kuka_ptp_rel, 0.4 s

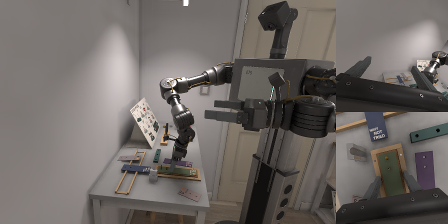R joints 77 14 -119 103 -70 -35 28, 462 -163 45, 26 -14 -95, -46 -89 0, 61. L joints 29 42 3 135 -59 -13 -94, 519 208 470, 68 -73 -7, -73 -68 1, 110. Torso joints 895. Base. Camera 813 582 593, -37 -88 -29, -93 37 5

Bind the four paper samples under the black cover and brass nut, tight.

R: PTP_REL {A1 0.78, A2 7.15, A3 -2.99, A4 12.00, A5 -2.67, A6 -4.34, A7 9.87}
L: PTP_REL {A1 -0.08, A2 -0.09, A3 -0.03, A4 -0.13, A5 0.03, A6 -0.01, A7 -0.22}
